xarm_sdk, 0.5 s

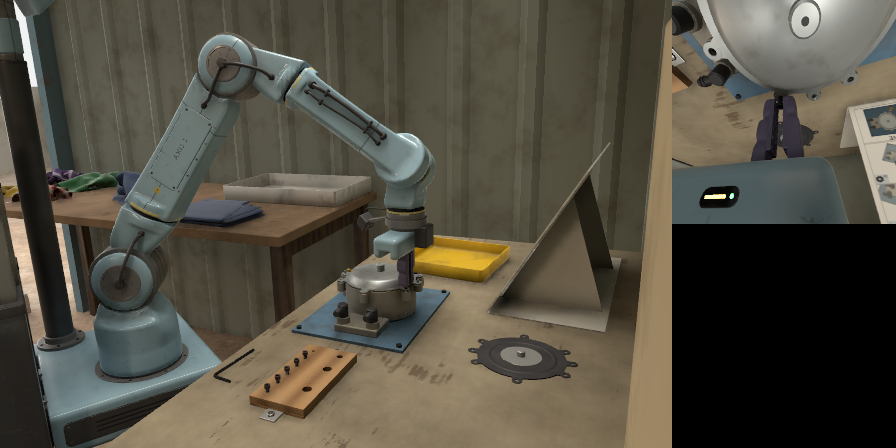R 450 -306 89, 0 0 -100, 91 42 0, 7. Base. Camera -103 -985 405, 51 83 -24, 85 -53 -4
arm.set_servo_cartesian([449.7, -306.2, 89.4, 180.0, 0.1, 114.7])
arm.set_gripper_position(80)
base.move(0.0, 0.0, 0.0)

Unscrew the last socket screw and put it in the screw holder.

arm.set_servo_cartesian([399.8, -309.5, 119.2, 184.0, 0.2, 105.5])
arm.set_gripper_position(0)
base.move(0.1, 0.1, 0.0)
